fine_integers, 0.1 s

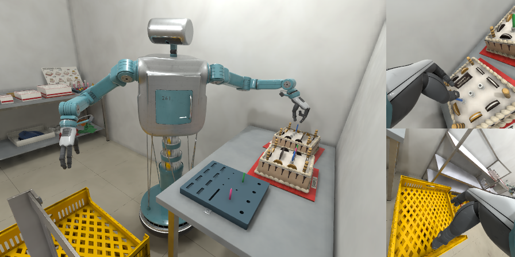R 325 -465 35, 0 0 -100, 100 0 0, 96, tips 15 -12 123, 21 106 124, 4 106 125. L 215 734 155, 0 0 -100, -82 -58 0, 7, tips 15 -31 125, 15 -63 126, 7 -43 69. Base. Camera 1135 -107 506, -90 20 -38, 19 98 5
32483,-46518,3451,22214,22206,-10,9600,1501,-1200,12308,2122,10562,12426,403,10631,12533,21466,73356,15451,-27869,14396,12,705,1489,-3071,12455,1510,-6280,12609,665,-4271,6916,0,0,0

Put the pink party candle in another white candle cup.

32482,-46530,3436,22215,22208,-11,9600,1500,-1198,12309,2123,10560,12426,403,10630,12534,24567,69013,16251,-27944,14274,-7,746,1495,-3049,12458,1510,-6278,12509,665,-4371,7316,2,0,-2
